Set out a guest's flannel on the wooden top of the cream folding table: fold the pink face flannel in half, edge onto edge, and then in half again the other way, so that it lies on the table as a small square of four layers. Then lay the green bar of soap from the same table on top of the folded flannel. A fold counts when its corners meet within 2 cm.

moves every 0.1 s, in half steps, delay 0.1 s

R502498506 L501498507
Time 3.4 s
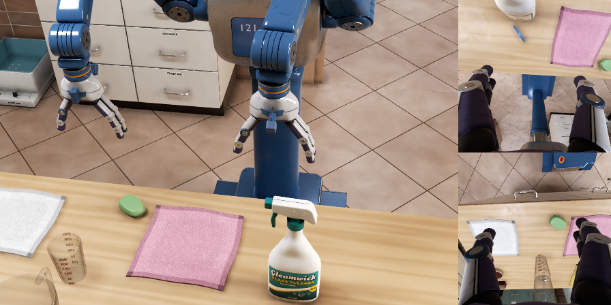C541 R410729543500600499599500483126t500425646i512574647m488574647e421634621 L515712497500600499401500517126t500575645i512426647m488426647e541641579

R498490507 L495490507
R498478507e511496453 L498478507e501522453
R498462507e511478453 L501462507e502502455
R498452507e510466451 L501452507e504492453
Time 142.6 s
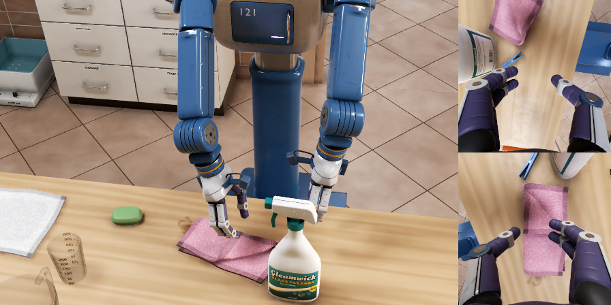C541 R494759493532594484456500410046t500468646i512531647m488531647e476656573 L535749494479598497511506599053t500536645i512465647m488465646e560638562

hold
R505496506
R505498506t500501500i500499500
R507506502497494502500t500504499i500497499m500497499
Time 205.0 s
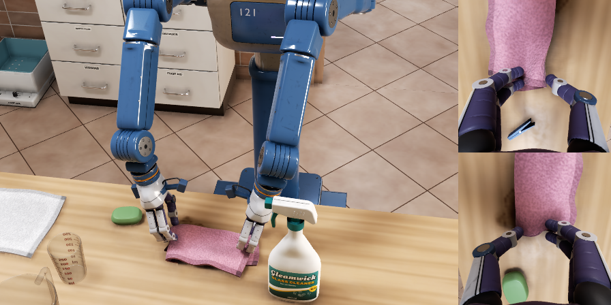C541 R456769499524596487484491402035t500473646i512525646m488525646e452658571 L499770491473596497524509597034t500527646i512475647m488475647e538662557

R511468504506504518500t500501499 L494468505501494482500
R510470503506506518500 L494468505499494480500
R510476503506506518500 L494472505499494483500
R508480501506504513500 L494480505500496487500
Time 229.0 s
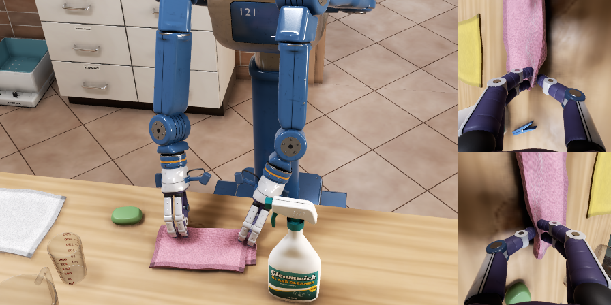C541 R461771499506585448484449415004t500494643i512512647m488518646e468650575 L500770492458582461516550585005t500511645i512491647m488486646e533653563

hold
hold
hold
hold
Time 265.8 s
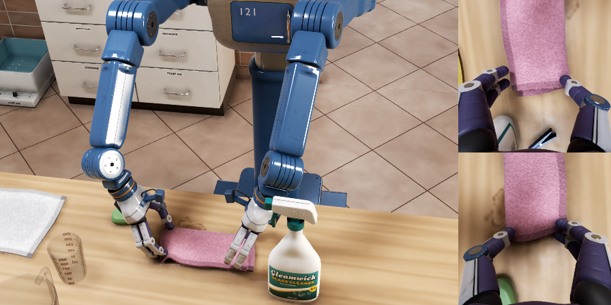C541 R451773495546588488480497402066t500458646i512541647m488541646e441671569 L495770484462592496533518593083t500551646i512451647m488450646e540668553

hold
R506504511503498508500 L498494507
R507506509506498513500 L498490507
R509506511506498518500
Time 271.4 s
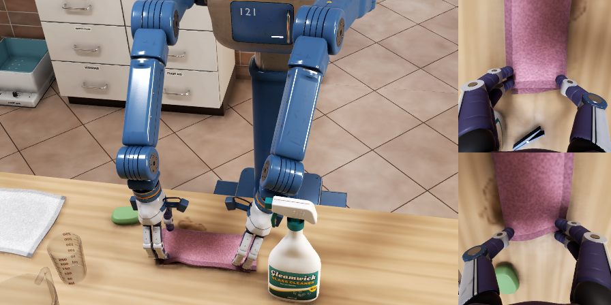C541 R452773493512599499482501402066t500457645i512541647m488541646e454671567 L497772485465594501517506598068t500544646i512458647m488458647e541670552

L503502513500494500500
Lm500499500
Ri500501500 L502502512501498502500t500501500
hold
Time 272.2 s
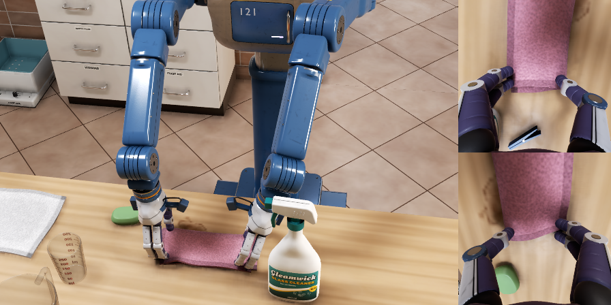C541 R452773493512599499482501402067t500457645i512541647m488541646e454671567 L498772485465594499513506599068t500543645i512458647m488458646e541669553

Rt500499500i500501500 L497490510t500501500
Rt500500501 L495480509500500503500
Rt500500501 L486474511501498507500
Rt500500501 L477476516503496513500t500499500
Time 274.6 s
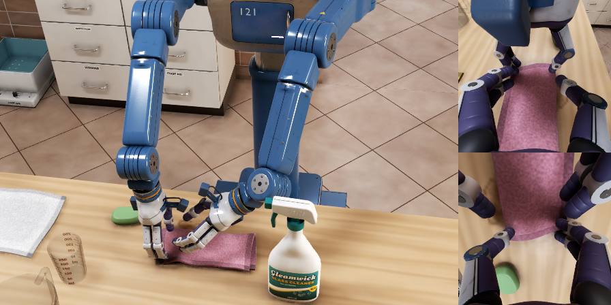C541 R452773493512599499482501402066t500458646i512541646m488541646e454671567 L465764492420560506512505599068t500543645i512458647m488458646e537679553

Rt500500499 L496520518502502503500
L496526518502500503500
Ri500500501 L499524518
L504518518
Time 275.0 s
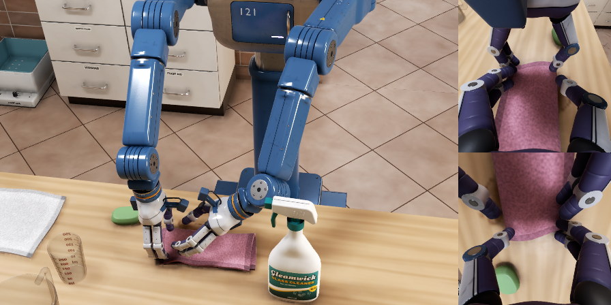C541 R452773493512599499482501402066t500458645i512541646m488541646e454671567 L464768493419559507512505599068t500543645i512458647m488458646e537682552

L509516518502500499500
L516510513502500496500
L520506512501500494500
L521502514501500494500
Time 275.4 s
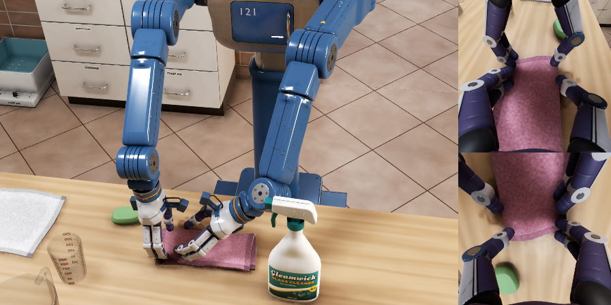C541 R452773493512599499482501402066t500458645i512541647m488541646e454671567 L465771492420560507512505599068t500543645i512458647m488458646e538685552

L522500515501502494500
Rt500500501 L524500511501502494500m500501500
L526500510499500493500
L526500510501500492500
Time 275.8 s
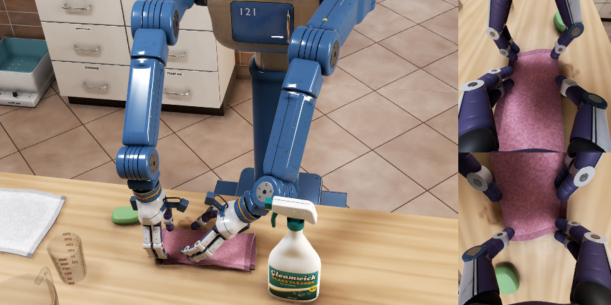C541 R452773493512599499482501402066t500458645i512541647m488541646e454671567 L469771491423563506513506599068t500543645i512458647m488458646e539683551

L524498511500500490500
L525498509498500491500
L525498509498500491500
Ri500501500 L523498507499500493500m500500501
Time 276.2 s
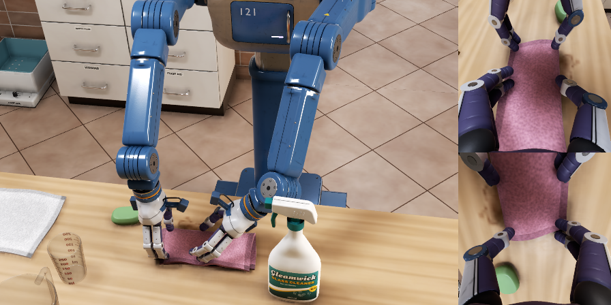C541 R452773493512599499482501402066t500458646i512541647m488541646e454671567 L474771491427568505513507599068t500543645i512458647m488458646e540679551

L523498507501500492500
Rt500499500 L522498508501500492500
Ri500501500 L523498507498500491500
L522498505498502491500
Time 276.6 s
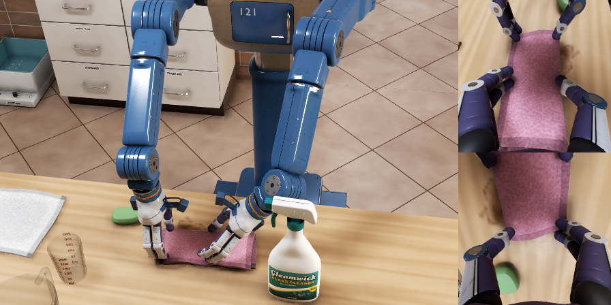C541 R452773493512599499482501402066t500458646i512541647m488541646e454671567 L479771490431573504513506599068t500543645i512458647m488458647e541677551

L521496507498500491500
L522498505498500491500m500500499
Rt500499499 L521498507499500493500
L519496505499500493500
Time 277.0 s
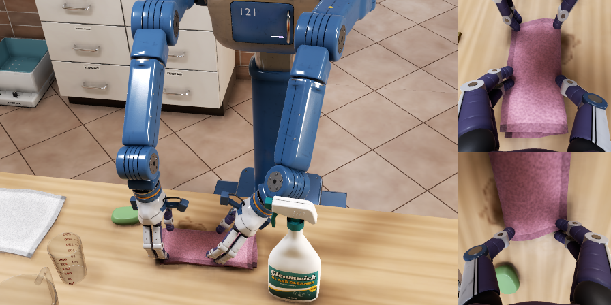C541 R452773493512599499482501402066t500458646i512541646m488541646e454671567 L483771489436577503513507599068t500543645i512458647m488458647e542674551

L521496504498500491500
Rt500498500 L521498504498500491500
L518498504498500491500
L518496504499500493500
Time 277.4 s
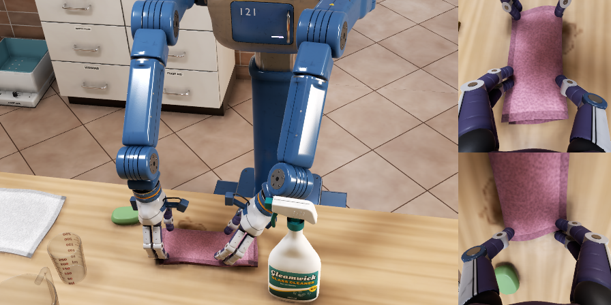C541 R452773493512599499482501402066t500458645i512541646m488541646e454671567 L488771488441581502514507599068t500543645i512458647m488458646e543672551

L517496505499502493500
Rt500499501 L511496507499502496500
hold
hold
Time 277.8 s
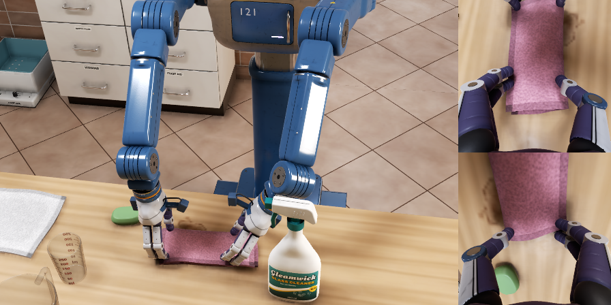C541 R452773493512599499482501402066t500457645i512541646m488541646e454671567 L491771488445583502514507599068t500543645i512458647m488458646e544671551

L499498508
Rt500499500
L503498508499500498500
L508496507499500496500
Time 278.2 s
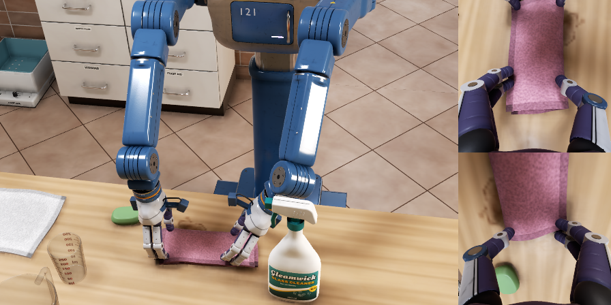C541 R452773493512599499482501402066t500458646i512541646m488541646e454671567 L491771488445584502514507599068t500543645i512458647m488458646e544670551

L512496506501500494500
L512496506501502494500
L512498506499502493500
L512498506499502493500
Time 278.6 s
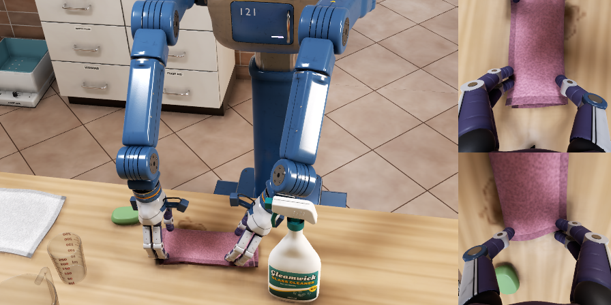C541 R452773493512599499482501402066t500458646i512541646m488541646e454671567 L493771487449586502515507599068t500543645i512458647m488458646e544670551

L511496507499500493500
L512496506499500493500m500501501
L512496506501502492500
L511498504502502493500m500500501
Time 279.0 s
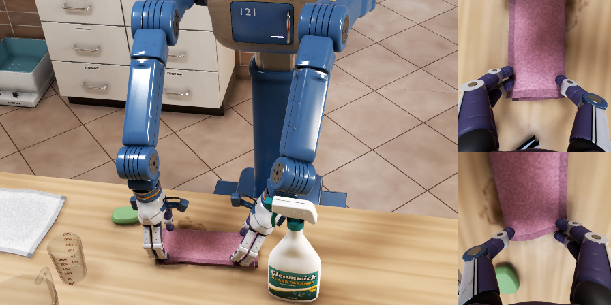C541 R452773493512599499482501402066t500458646i512541646m488541646e454671567 L496771487454589502515506599068t500543645i512458647m488458647e544669552

L511498507501502494500m500500499
L512500508501500494500m500500499
Ri500501501
L502498509
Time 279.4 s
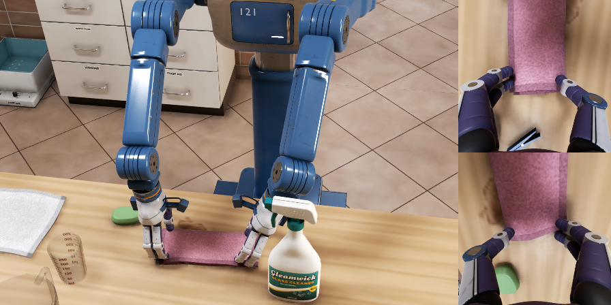C541 R452773493512599499482501402066t500458645i512541646m488541646e454671567 L499771486459591502516505599068t500543645i512458647m488458646e544669552

L500498510500502500500
hold
hold
R504512530 L499496508m500499500
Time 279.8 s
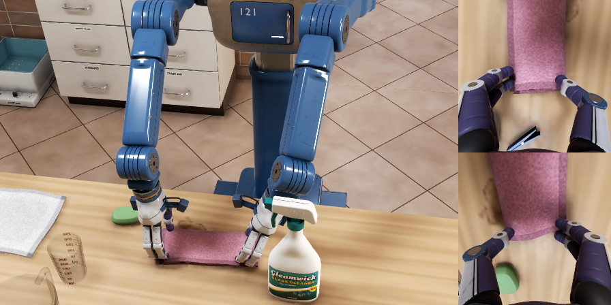C541 R452773493512599499482501402066t500458645i512541647m488541646e454671567 L499771486459591502517505598068t500543645i512458647m488458646e544669552

R504508530 L499490508
R505502529i500501500 L499484508
R505498529 L500484510
R504500528t500501500 L499488511
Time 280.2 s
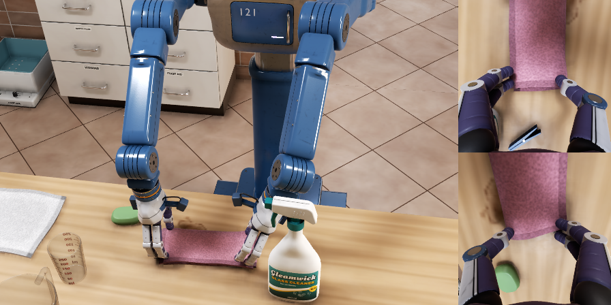C541 R452771493512599499482501402067t500457646i512541647m488541646e454670567 L499770486459591502517505598068t500543645i512458647m488458646e544667552

R504504528
Ri500499500
hold
Lm500501500
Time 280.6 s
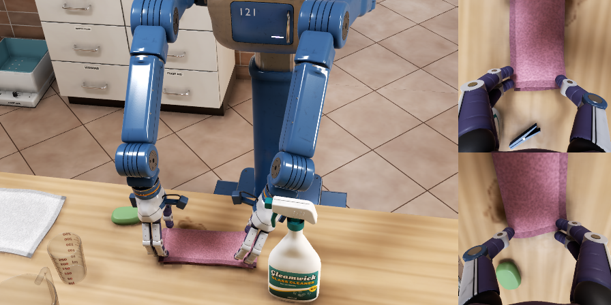C541 R452771494512599500482502402066t500458646i512542647m488541646e454669568 L499769486459591502517505598068t500543645i512458647m488458646e544667552

hold
hold
hold
R504508525
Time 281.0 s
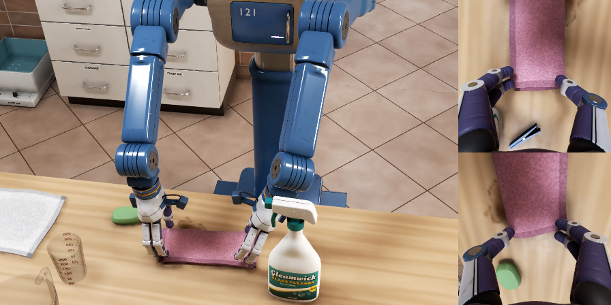C541 R452771494512599500482502402066t500458646i512541647m488541646e454669568 L499769486459591502517505598068t500543645i512458647m488458646e544667552

hold
hold
R510500523501494494500t500505500i500495500m500495500 L496492514500502500500t500495500i500505500m500505500
R515494522497490490500 L492490516499504498500
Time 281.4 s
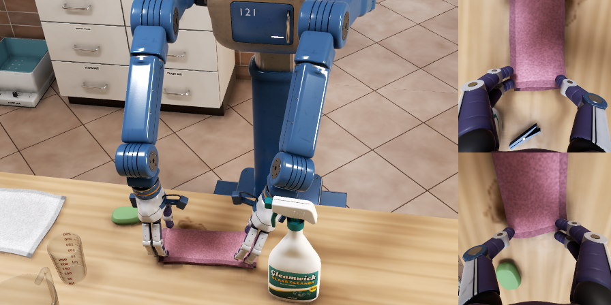C541 R452771494513599500482502402066t500458646i512541647m488541646e454669568 L499769486459591503517505598068t500543645i512458647m488458646e544667552

R517490522497488487500t500505500m500495500 L488486517498506497500t500495500i500505500m500505500
R519492521497488487500m500498500 L488486517498508497500t500499500i500501500m500501500
R521490517496488485500t500503500i500498500m500498500 L488486517498508497500t500498500i500502500m500502500
R521490517496488485500 L487488516498508497500m500501500
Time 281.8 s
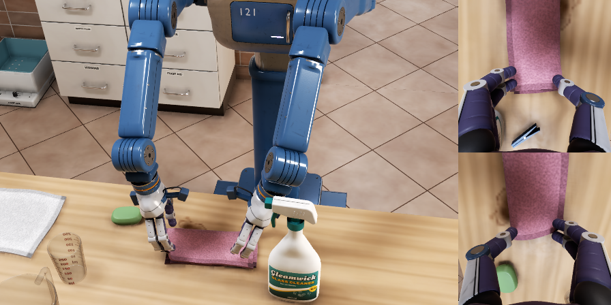C541 R455768494521598497491498400056t500463646i512537647m488536647e453666569 L496767488462592503521506598059t500538645i512463647m488463646e542665554

R521488517496488485500t500501500 L485486517498508497500t500498500m500502500
R520488515496486485500 L485486517498506497500t500499500m500500501
R518490516494488487500t500499500 L488488517499506498500t500498500i500502500m500502500
R517492515496490488500 L488488514497506500500t500499500i500501500m500501500
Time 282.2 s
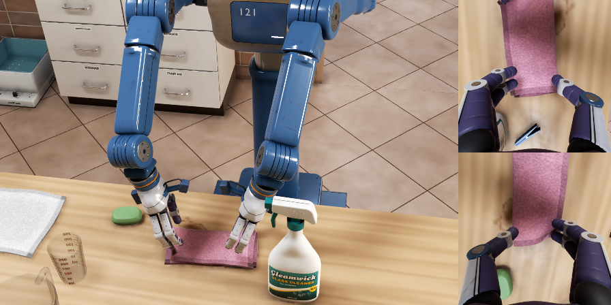C541 R459764494531595495500494400054t500465646i512535647m488535647e452664569 L494765489465594503525507596056t500537645i512464647m488464647e539663555

hold
hold
hold
hold
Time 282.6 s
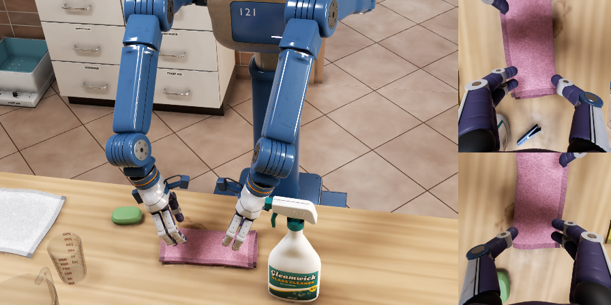C541 R460764494534594494502493400054t500464646i512535647m488535647e452663570 L493764490465594502527508596054t500536645i512465647m488465647e538662556

hold
hold
R505518509502496499500 L499512506500500500500
R506534508503494498500 L501526504500498500500
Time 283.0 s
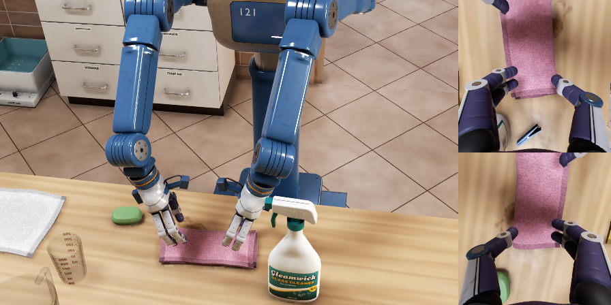C541 R460764494534594494502493400054t500464646i512535647m488535647e452663570 L493764490465594502527508596054t500536645i512465647m488465647e538662556

R505540509 L502532503501496502500
R504534512504498499500 L501526504
R505528519 L501522507
R506526523 L499516511
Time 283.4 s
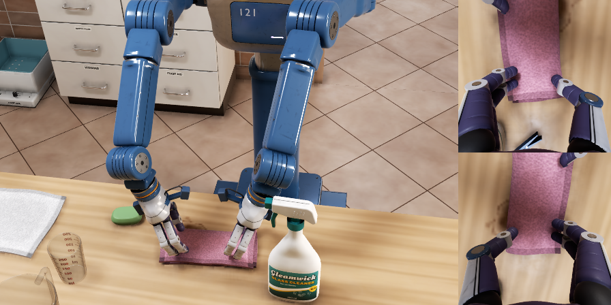C541 R461770492535594496505494400054t500464646i512535647m488535647e451670568 L493771489465594502525507597054t500536645i512465647m488465647e538667554

hold
hold
L500504510
Rm500499500
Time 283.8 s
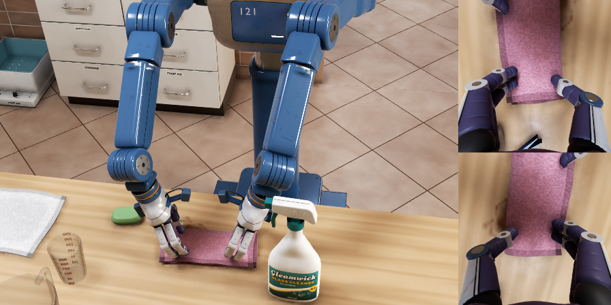C541 R461772492535594495505493400054t500464646i512535647m488536646e451672567 L493772489465594502525508596054t500536645i512465647m488465646e538669554

hold
R507516525505500496500 L497504512501500502500
R510518525 L494504512502500503500m500500501
R511518524505500493500 L493502513502500506500
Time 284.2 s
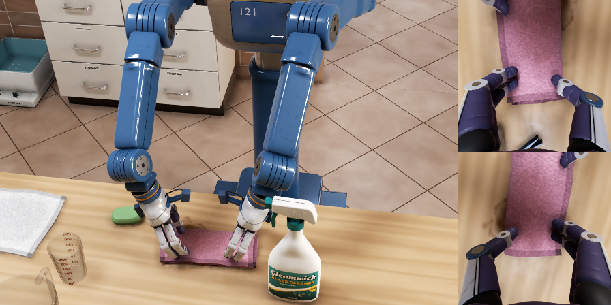C541 R461772492535593495505493400055t500464646i512535647m488535646e451672567 L493772489464593502525508597054t500536645i512465647m488465646e538669554

R514518524505500491500 L492504512502502509500
R514516524504500489500 L492504512502502509500
R516516526504500489500m500500501 L492502512502502509500
R516518526504500489500 L492504512503500510500m500499500
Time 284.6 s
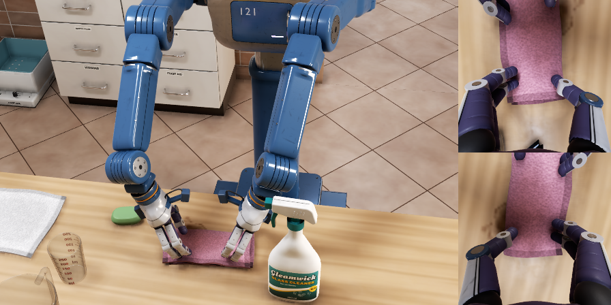C541 R462772492540592495505492400054t500464645i512535647m488534646e451674567 L491772489460592502525509596054t500536645i512465647m488466647e539670553

R516518526504500489500 L490502513503500510500
R517518528504500489500 L490502513503500510500
R515518529505500491500 L492504512502502509500
R515518529505500491500m500501500 L492502512502502509500t500501500
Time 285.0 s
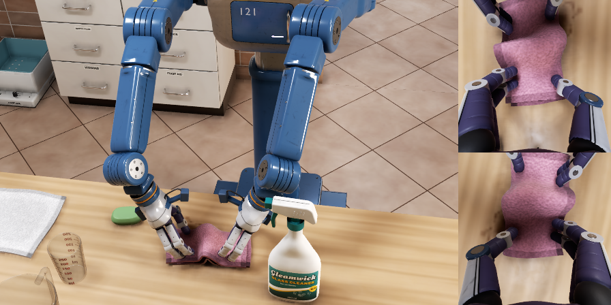C541 R464772492545589494505491401054t500464645i512535647m488534647e450675567 L490772489455589502524509597054t500536645i512465647m488465647e540670553

R517518528504500489500 L493502513503502510500t500501501
R517518528506500488500 L493502513503500510500
R517518528507500489500 L492502512502500509500
R515518529505500491500 L490502510502500509500
